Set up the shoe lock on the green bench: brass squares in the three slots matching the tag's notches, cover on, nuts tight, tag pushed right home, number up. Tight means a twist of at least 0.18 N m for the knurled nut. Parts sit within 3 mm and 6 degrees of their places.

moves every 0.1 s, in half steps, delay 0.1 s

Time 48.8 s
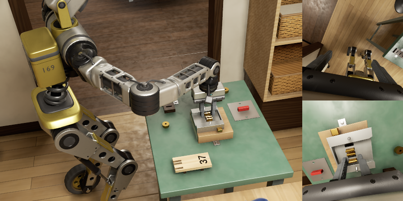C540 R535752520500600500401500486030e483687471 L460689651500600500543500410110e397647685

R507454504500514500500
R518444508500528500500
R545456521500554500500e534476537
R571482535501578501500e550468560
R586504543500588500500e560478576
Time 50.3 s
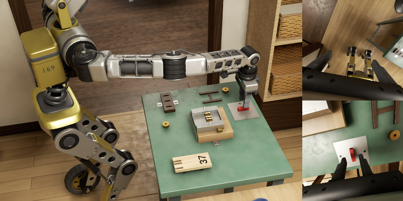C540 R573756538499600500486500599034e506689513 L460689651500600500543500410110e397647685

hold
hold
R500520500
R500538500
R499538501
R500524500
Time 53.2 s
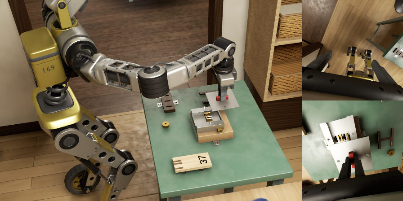C540 R546736522501600500486500599011e489680478 L460689651500600500543500410110e398647685

R450522470
R471526483
R486524491
R494516497
hold
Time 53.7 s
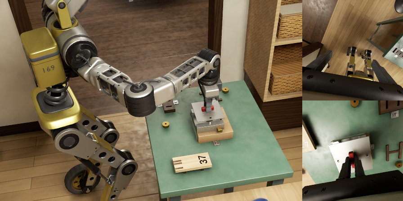C540 R535742515500600500486500599011e480686469 L460689651500600500543500410110e397647685

hold
hold
R500502500
R501506501
R500508500
R501508499
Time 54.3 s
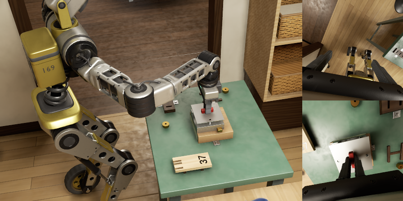C540 R535743515500600500486500599011e479686469 L460689651500600500543500410110e397647685

R500508500
R500510500
R500510500
R500510500
R500508500
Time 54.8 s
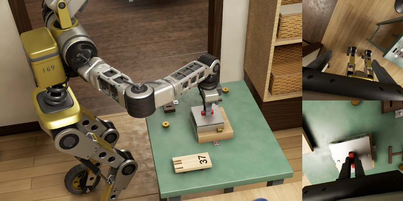C540 R535746515500600500486500599011e480687469 L460689651500600500543500410110e397647685

R500508500
R500506500
hold
hold
R500500500500500500515
hold
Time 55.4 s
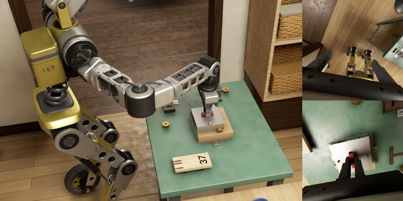C540 R535748515500600500486500599011e480687469 L460689651500600500543500410110e397647685

hold
hold
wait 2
R500486500
R501472504500496500516
R507458513500472500500
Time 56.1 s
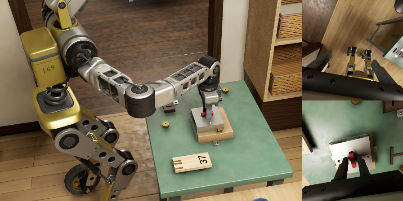C540 R535747515500600500486500599026e480687469 L460689651500600500543500410110e397647685

R513454526500444500500
R522468545500420500500e536472535
R529486560500406500500e545470548
R532498566500400500500e545472554
R532506566500400500500e543484555
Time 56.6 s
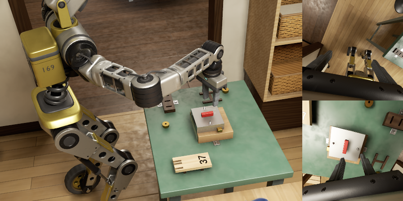C540 R539738524500600500436500577042e486681475 L460689651500600500543500410110e397647685

R532508566500400500500e542492557
R532514566500398500500e538494558
R532516566501398499500
R532518563501400499500
R530522562501400499500
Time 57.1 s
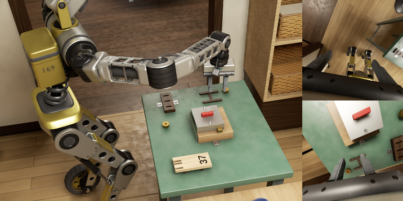C540 R548741542500600500400500494042e497679491 L460689651500600500543500410110e397647685

R530526562500400500500
R530528562500400500500
R529532560500398500500
R528538556501398499500
R525542550501402499500e513522561
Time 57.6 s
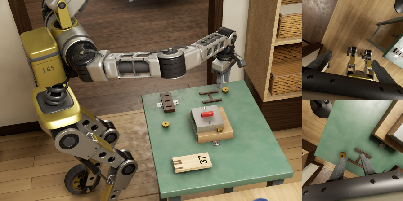C540 R556748559499600500446499416042e505683509 L460689651500600500543500410110e397647685

R517542536500416500500
R508538520500436500500
R504524507501464499500
hold
R500500500499498499500
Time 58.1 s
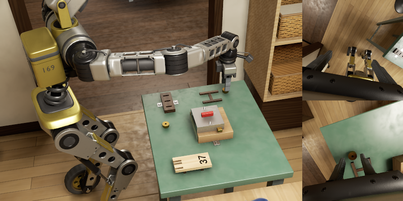C540 R560758567499600500509500400042e507689520 L460689651500600500543500410110e397647685

hold
R500502500500500500500
R500516500500502500500
R500532500500504500500
R500534500
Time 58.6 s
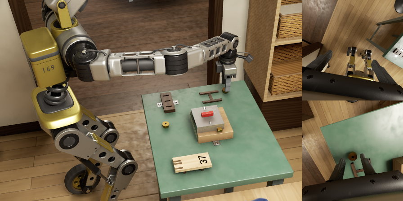C540 R560759567500600500510500400042e507690520 L460689651500600500543500410110e397647685

R501522499
R500510500
hold
R500500500
hold
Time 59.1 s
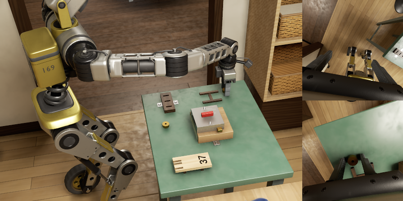C540 R560764567500600500508500400042e507692521 L460689651500600500543500410110e397647685

R501500499500500500460
R500500500500500500460
R500500500500500500460
hold
R500500500
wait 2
R500486500
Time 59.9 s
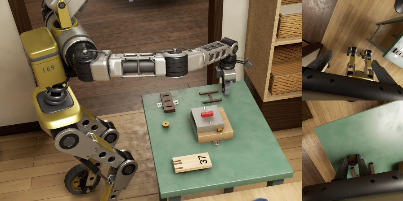C540 R560764567500600500508500400025e507692521 L460689651500600500543500410110e397647685

R499470499500498500500
R492446488500492500500
R484432474500484500500
R473428457501480501500
R461434441501478501500
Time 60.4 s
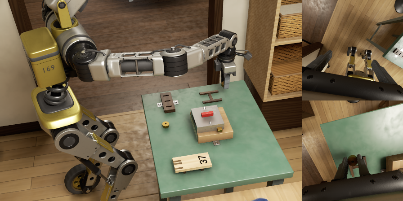C540 R558752564501600500516500401025e507687515 L460689651500600500543500410110e398647685

R454444428500478500500
R450454420499478501500
R448466417499476501500
R446474416499476501500e451496412
R445484415499478501500e445504415
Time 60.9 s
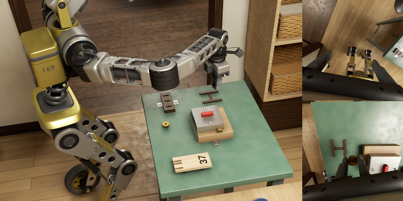C540 R545739543501600500537500407025e498682492 L460689651500600500543500410110e397647685

R448494417500478503500e445514423
R457508433500482503500e451520439
R469518452500486500500e462514459
R483526472
R493524490500496500500
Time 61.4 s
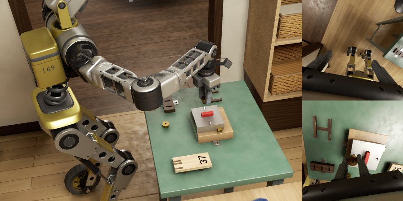C540 R533740526500600500552500414025e485685474 L460689651500600500543500410110e397647685

R500516497499498501500
hold
hold
hold
R500502503
R501506501
